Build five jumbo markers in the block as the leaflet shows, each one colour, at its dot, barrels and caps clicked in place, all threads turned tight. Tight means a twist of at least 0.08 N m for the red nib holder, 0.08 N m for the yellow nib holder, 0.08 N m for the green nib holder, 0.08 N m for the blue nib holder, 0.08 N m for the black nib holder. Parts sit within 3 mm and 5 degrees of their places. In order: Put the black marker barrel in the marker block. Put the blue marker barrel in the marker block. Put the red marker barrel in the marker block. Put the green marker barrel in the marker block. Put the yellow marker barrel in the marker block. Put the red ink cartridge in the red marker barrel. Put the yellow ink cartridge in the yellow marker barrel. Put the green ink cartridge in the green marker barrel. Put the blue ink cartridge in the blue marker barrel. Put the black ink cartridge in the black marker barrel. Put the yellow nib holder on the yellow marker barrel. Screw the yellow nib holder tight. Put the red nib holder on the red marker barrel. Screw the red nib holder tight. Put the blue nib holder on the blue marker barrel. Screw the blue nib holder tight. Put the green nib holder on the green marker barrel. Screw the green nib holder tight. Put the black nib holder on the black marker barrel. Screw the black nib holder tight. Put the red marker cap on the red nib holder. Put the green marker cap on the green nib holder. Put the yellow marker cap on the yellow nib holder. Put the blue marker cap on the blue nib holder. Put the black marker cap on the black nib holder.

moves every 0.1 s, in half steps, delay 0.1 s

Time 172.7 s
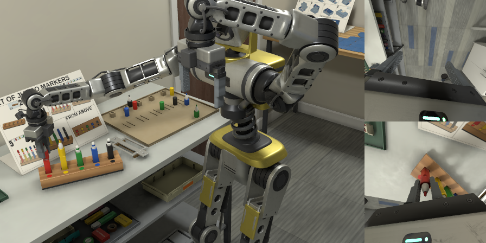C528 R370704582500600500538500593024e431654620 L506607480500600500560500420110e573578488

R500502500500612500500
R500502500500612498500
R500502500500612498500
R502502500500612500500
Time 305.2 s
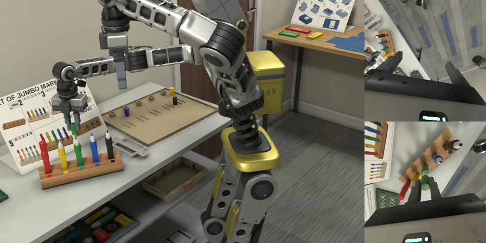C528 R397685591500600500599500483021e452639637 L456607514500600500512500401110e518578488

hold
hold
R499508502
R499516504
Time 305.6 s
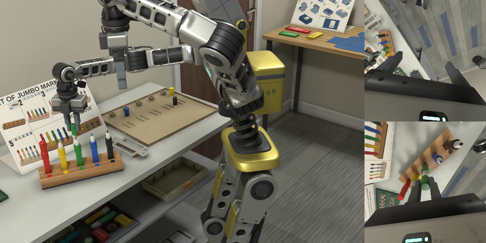C528 R397685591500600500599500483021e452639637 L456607514500600500512500401110e518578488

R499520502
R500520500
R500526500
R500530500
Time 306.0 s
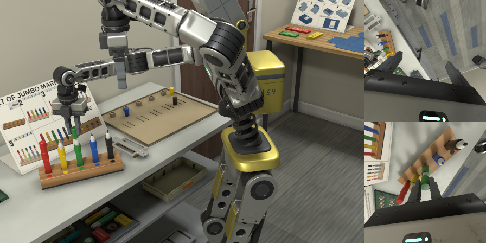C528 R397690592500600500599500483021e452641637 L456607514500600500512500401110e518578488

R500530500
R500528500
R500526500
R500520500
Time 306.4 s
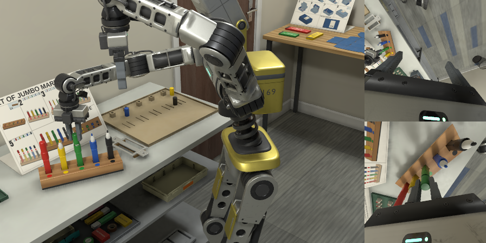C528 R397696592500600500599500483021e453644637 L456607514500600500512500401110e518578488

R500520500
R500524500
R500524502
hold
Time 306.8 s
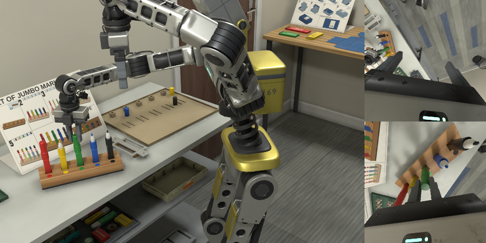C528 R397697592499600500599501483021e453644637 L457607514500600500512500401110e518578488

hold
R500512502
R500502502500500498516
hold
R500500500
hold
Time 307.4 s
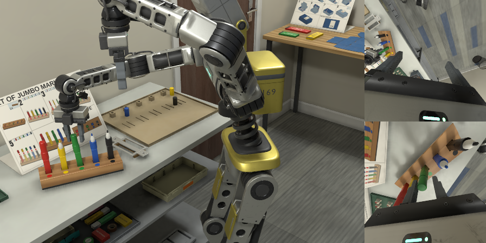C528 R397696592500600500599500483037e453644637 L456607514500600500512500401110e518578488

R499496502
R501472504
R508450515500502500500
R524456548500504500500
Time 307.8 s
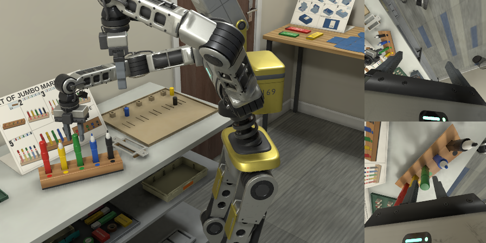C528 R397694592500600500599500483037e453643638 L456607514500600500512500401110e518578488

R538476583501506498503
R549492601501510498500
R551500603501512498500
R551504603503514495500
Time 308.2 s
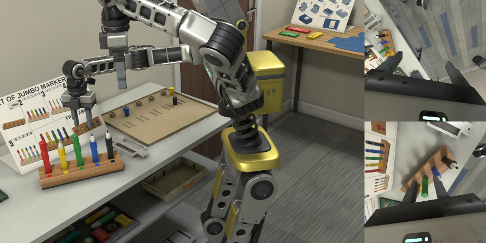C528 R404688607500600500598500478040e454644657 L456607514500600500512500401110e518578488

R551506603503514495500
R552508605503514495500
R552510605503516495500
R551510603503516495500
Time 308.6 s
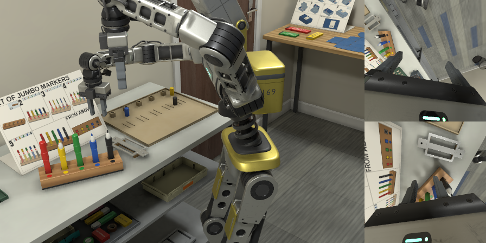C528 R415689629502600502595499469040e462647679 L456607514500600500512500401110e518578488

R551510603503514497500
R551510603503514497500
R551510603503514497500
R551510601503514497500
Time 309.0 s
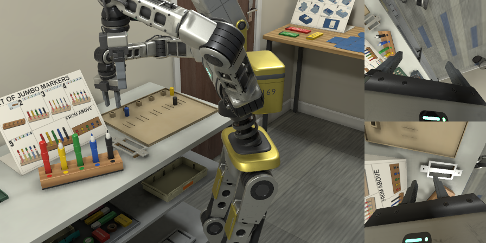C528 R426691651504600504591498458040e476646697 L456607514500600500512500401110e518578488

R551512601503514497500
R549512601503514497500
R549512601501514498500
R551512601501514498500
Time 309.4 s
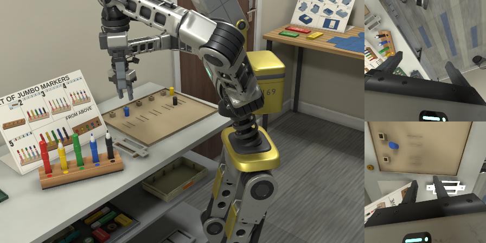C528 R436693673506600505586498449040e493642710 L456607514500600500512500401110e518578488

R551514601503514497500
R551514601503514497500
R549514601503514497500
R549514603503514497500
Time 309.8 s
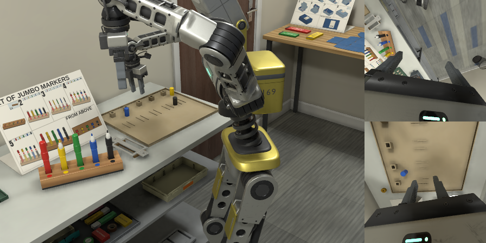C528 R447696694508599506580497440040e510635716 L456607514500600500512500401110e518578488

R551514601503514497500
R551516601504516499500
R551516601506516499500e546478501
R549516601506514499500
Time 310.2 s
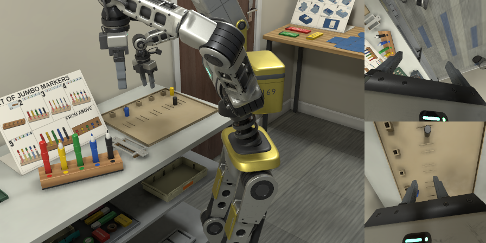C528 R458699716511599507573497432040e522628718 L456607514500600500512500401110e518578488

R548518599504514499500
R550522599504514499500
R548522599504512499500
R547524596504510499500
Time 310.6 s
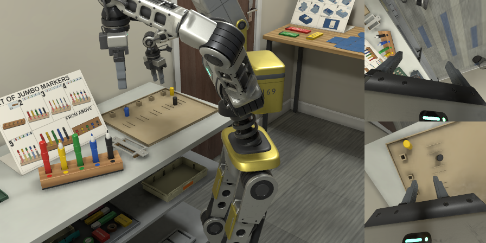C528 R469703738512599509565499424040e528625718 L456607514500600500512500401110e518578488

R544528588504510499500
R534530566
R522530542502502500500
R510518518
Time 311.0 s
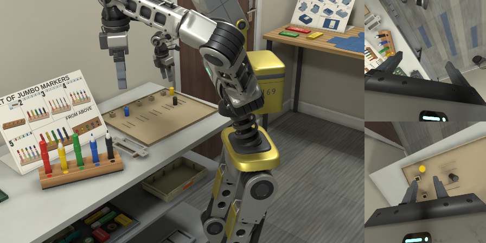C528 R478709756514599510560500420040e527625718 L456607514500600500512500401110e518578488

R503506505
hold
hold
R502520501
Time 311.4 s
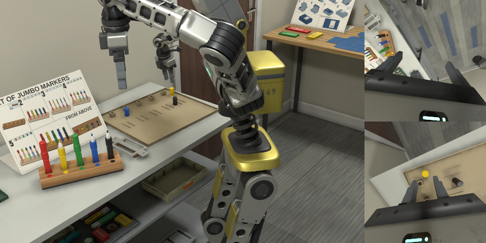C528 R479712759514598511560500420040e526626718 L456607514500600500512500401110e518578488

R505538503
R507548504
R507550504
R505546505
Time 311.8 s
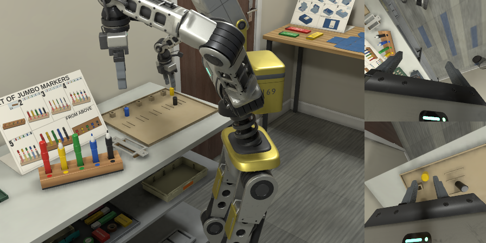C528 R480720759514598511560500420040e524628718 L456607514500600500512500401110e518578488

R505538505
R505528503
R502518501
R502508501
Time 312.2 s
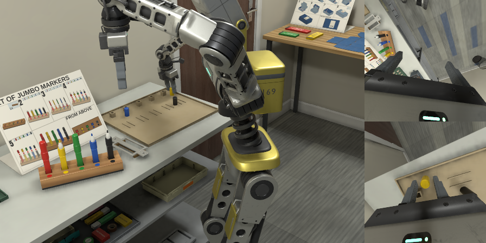C528 R481727760514598511560500420040e520631718 L456607514500600500512500401110e518578488

hold
R500500500
R500500500500500500460
hold
hold
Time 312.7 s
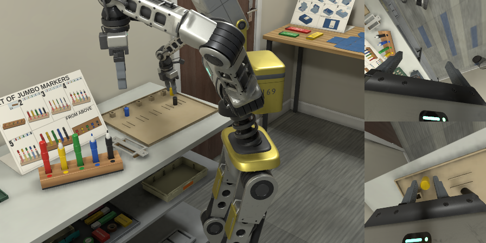C528 R482728760514598511560500420040e520631718 L456607514500600500512500401110e518578488

hold
hold
hold
R494476491500498500500
R486452477498496500500
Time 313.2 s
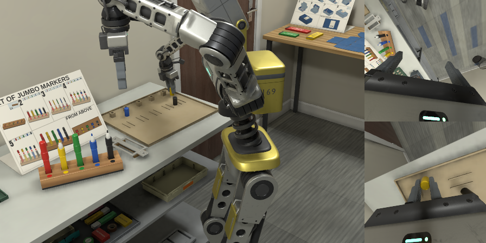C528 R482727760514598511560500420021e520631718 L456607514500600500512500401110e518578488

R471446449498488500500
R457454422496476499500e525488500
R447462408494464499500
R445466406492456500500
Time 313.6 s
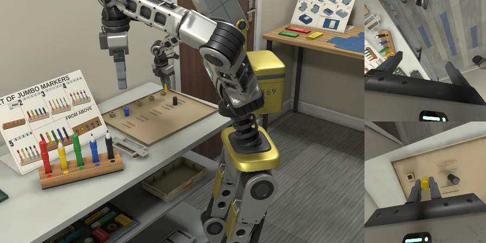C528 R474717747512599510570499429021e525627718 L456607514500600500512500401110e518578488

R446470404490452500500
R444472402490450500500
R444472402492450502500
R444472402492450502500
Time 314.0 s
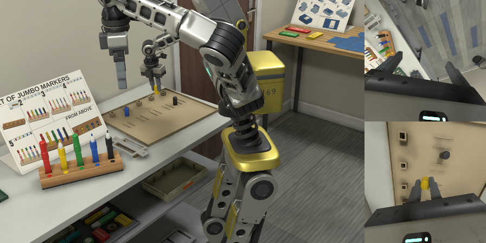C528 R462710727509599508591495458021e525627718 L456607514500600500512500401110e518578488

R444474402492450502500
R444476402492450502500
R444476402495450503500
R444476402495450503500
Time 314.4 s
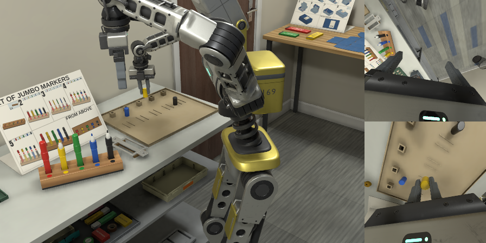C528 R451704706505600506600496494021e518631718 L456607514500600500512500401110e518578488

R443476400495450503500
R444478402497450503500
R444478402497450503500
R444476402497450505500e425520471
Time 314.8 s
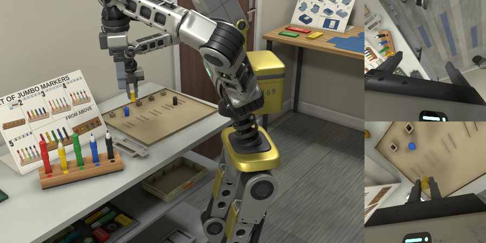C528 R438699685501600504595498532021e505638715 L456607514500600500512500401110e518578488

R443478400497450505500e424516465
R443478400497450505500e422518457
R444480402497452505500
R444478402499450504500
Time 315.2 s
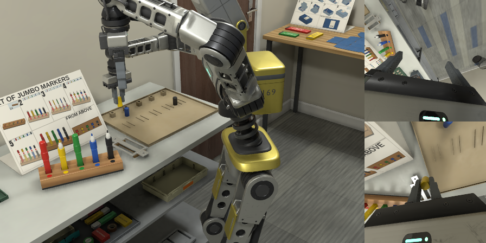C528 R426694664497600501577502564021e488643707 L456607514500600500512500401110e518578488

R444478402499450506500
R443480400499450506500
R443480400499450506500
R444480402502450508500
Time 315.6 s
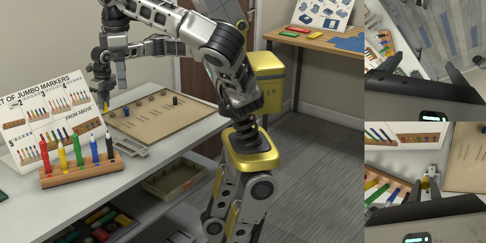C528 R414690642493600499548504588021e472645694 L456607514500600500512500401110e518578488

R444480402502450508500
R443482400502450508500
R443484400502450508500
R444484402502452508500
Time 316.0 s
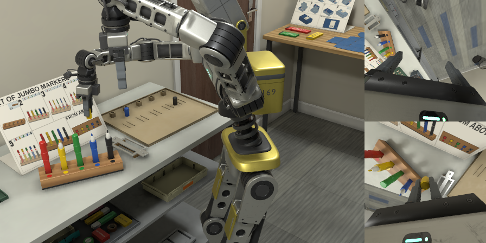C528 R402686621489599497512504599021e460643676 L456607514500600500512500401110e518578488

R443484400502452510500
R443486400502454510500
R447492408502462508500
R449496416501472506500
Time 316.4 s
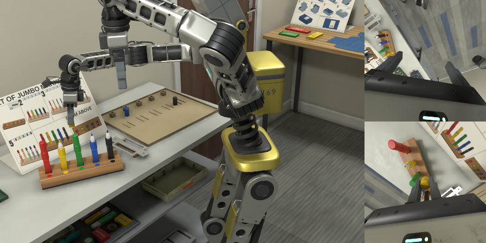C528 R390683600486599495477502597021e452639653 L456607514500600500512500401110e518578488

R459506434501482506500
R472518453501490504500
R484518477
hold
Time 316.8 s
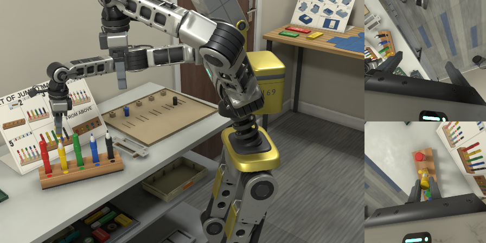C528 R383685587484599494465500594021e453635630 L456607514500600500512500401110e518578488

hold
hold
R500508500
R500516498
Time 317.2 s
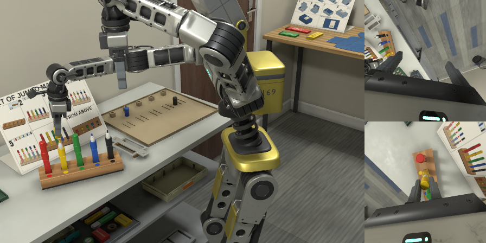C528 R383685587484598494465500594021e453635628 L456607514500600500512500401110e518578488

R500520498
R500522500
R500526502
R500530502
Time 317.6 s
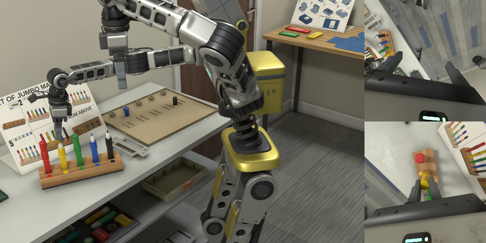C528 R383690587484598494465500594021e454637627 L456607514500600500512500401110e518578488

R500530500
R500528498
R500524498
R500520500
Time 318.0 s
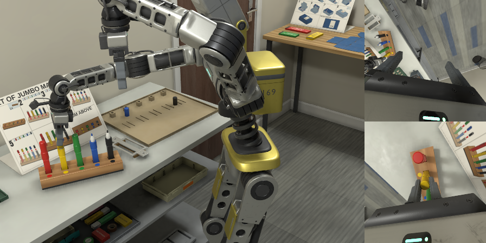C528 R383696587484598494466500594021e454640627 L456607514500600500512500401110e518578488

R500520502
R500524502
R500526502
hold
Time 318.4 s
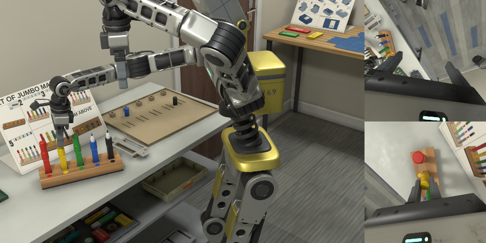C528 R383696587483598493465500594021e454641627 L457607514500600500512500401110e518578488

hold
R500512502
R500504502501500498516
R499502502
